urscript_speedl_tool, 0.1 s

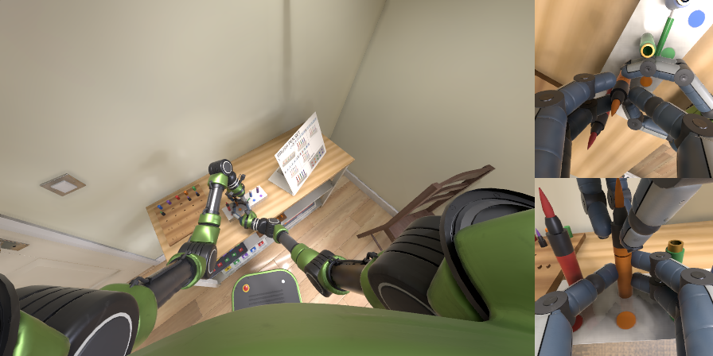R -161 874 399, -59 11 80, 81 0 59, 8, tips 0 -12 145, 12 13 146, -12 12 146. L -160 828 404, -13 99 4, 88 14 -46, 11, tips 0 13 144, 12 -16 147, -12 -13 146. Base. Camera 939, 0 84 54, 100 0 0

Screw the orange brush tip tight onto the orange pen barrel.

speedl(in_tool([0.000, 0.000, 0.000, 0.00, 0.00, 0.00]), a=5) # right
rq_move(255) # right
set_thumb([0.000, 0.000, 0.000]) # right
set_index([0.000, 0.000, 0.000]) # right
set_middle([0.000, 0.000, 0.000]) # right
speedl(in_tool([0.000, 0.000, 0.000, 0.01, -0.25, -2.08]), a=5) # left
rq_move(214) # left
set_thumb([0.000, 0.017, 0.001]) # left
set_index([0.000, 0.000, 0.000]) # left
set_middle([0.000, -0.021, 0.005]) # left
set_base([0.000, 0.000, 0.00])
